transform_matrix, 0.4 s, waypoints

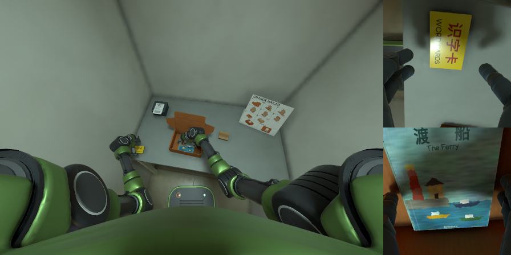R 486 35 812, 0 0 -100, -22 -98 0, 126, tips 0 -75 146, 12 74 147, -12 74 147. L 447 403 846, 0 0 -100, 100 -6 0, 84, tips 0 51 146, 12 -50 147, -12 -51 147. Base. Head 0 60. Camera 100 1 1743, 50 0 -87, 0 -100 0
right matrix: 0.976 -0.218 0.003 0.486 -0.218 -0.976 -0.001 0.035 0.003 0.000 -1.000 0.812; gripper: 0.126; thumb: 0.000 -0.075 0.146; index: 0.012 0.074 0.147; middle: -0.012 0.074 0.147
left matrix: 0.064 0.998 -0.001 0.447 0.998 -0.064 -0.004 0.403 -0.004 -0.001 -1.000 0.846; gripper: 0.084; thumb: 0.000 0.051 0.146; index: 0.012 -0.050 0.147; middle: -0.012 -0.051 0.147
base: 0.000 0.000 0.000
head: -0.001 1.047

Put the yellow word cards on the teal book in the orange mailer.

right matrix: 0.976 -0.219 0.013 0.469 -0.219 -0.976 -0.009 0.027 0.014 0.006 -1.000 0.900
left matrix: 0.064 0.998 -0.001 0.447 0.998 -0.064 -0.004 0.405 -0.004 -0.001 -1.000 0.838; middle: -0.012 -0.050 0.147
